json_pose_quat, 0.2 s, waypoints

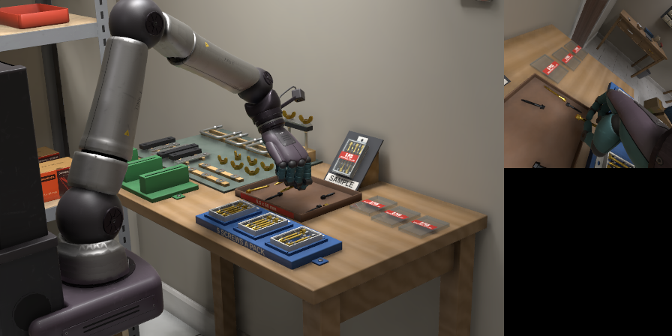R 543 4 55, 5 11 -99, -2 -99 -12, 0, tips 17 38 106, 19 54 108, 6 45 64, -10 42 58, -21 41 52. Base. Camera -537 -1192 653, 60 74 -32, 77 -64 -4
{"arm": {"position": [0.543, 0.004, 0.055], "rotation": [0.057, -0.998, 0.013, -0.022], "gripper": 0.000, "thumb": [0.017, 0.038, 0.106], "index": [0.019, 0.054, 0.108], "middle": [0.006, 0.045, 0.064], "ring": [-0.010, 0.042, 0.058], "little": [-0.021, 0.041, 0.052]}, "base": [0.000, 0.000, 0.000]}

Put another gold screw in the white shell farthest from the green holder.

{"arm": {"position": [0.494, -0.051, 0.055], "rotation": [0.044, -0.999, 0.013, -0.026], "thumb": [0.018, 0.041, 0.104], "index": [0.019, 0.051, 0.106], "ring": [-0.011, 0.042, 0.057]}}
